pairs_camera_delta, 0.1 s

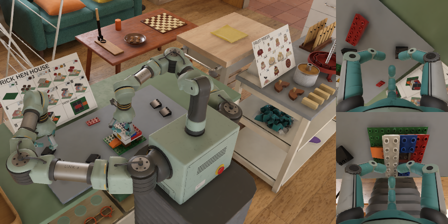R -196 88 1465, -8 74 66, 98 -8 20, 27, tips 0 -22 132, 19 10 132, -19 10 133. L -501 138 1355, -5 76 65, -95 16 -26, 32, tips 0 24 132, 21 -12 132, -20 -12 132. Base. Camera 1965, 6 -76 -65

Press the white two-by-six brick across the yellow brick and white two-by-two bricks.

R: position x=-20 y=-15 z=+16 rotation rx=-0.1 ry=+0.1 rz=+0.0 grip=+1 thumb thumb_x=+0 thumb_y=+1 thumb_z=+0 index index_x=+0 index_y=+0 index_z=+0 middle middle_x=+0 middle_y=+0 middle_z=+0 | L: position x=+0 y=+0 z=+0 rotation rx=-0.1 ry=+0.0 rz=+0.0 grip=+1 thumb thumb_x=+0 thumb_y=+0 thumb_z=+0 index index_x=-1 index_y=+0 index_z=+0 middle middle_x=+0 middle_y=+0 middle_z=+0 | base forward=+0 left=+0 turn_left=+0.0
